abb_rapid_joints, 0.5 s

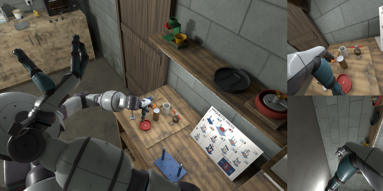R joints 124 31 -23 140 -128 83 6, 230 -13 1047, 1 80 60, 100 2 -5, 119, tips 21 -14 152, 30 130 154, 6 130 155. L joints 53 44 -42 119 24 -104 81, 667 250 205, 7 -7 -100, -79 -61 -1, 119, tips 21 14 152, 30 -130 154, 6 -130 154. Torso joints 541. Base. Camera 249 -516 1331, 31 61 -73, 89 -46 -1
T_ROB_R: MoveAbsJ [123.5,31.0,-22.8,140.4,-128.1,82.6,6.4], vmax, fine, tool0;
T_ROB_R: g_MoveTo 119.0;
T_ROB_R: Set_thumb [21.3,-13.6,151.9];
T_ROB_R: Set_index [29.9,129.6,153.6];
T_ROB_R: Set_middle [5.7,130.3,154.5];
T_ROB_L: MoveAbsJ [52.8,44.4,-41.7,118.8,23.6,-103.5,81.1], vmax, fine, tool0;
T_ROB_L: g_MoveTo 119.0;
T_ROB_L: Set_thumb [21.4,13.5,151.9];
T_ROB_L: Set_index [29.9,-129.6,153.6];
T_ROB_L: Set_middle [5.8,-130.1,154.5];
Set_torso [540.8];
Set_base [0.0,0.0,0.0];

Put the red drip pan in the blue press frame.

T_ROB_R: Set_thumb [21.2,-13.5,151.9];
T_ROB_L: MoveAbsJ [47.9,41.7,-46.2,110.0,16.0,-103.9,89.4], vmax, fine, tool0;
T_ROB_L: Set_thumb [21.3,13.5,151.9];
T_ROB_L: Set_index [29.9,-129.5,153.6];
Set_base [0.1,0.1,0.0];
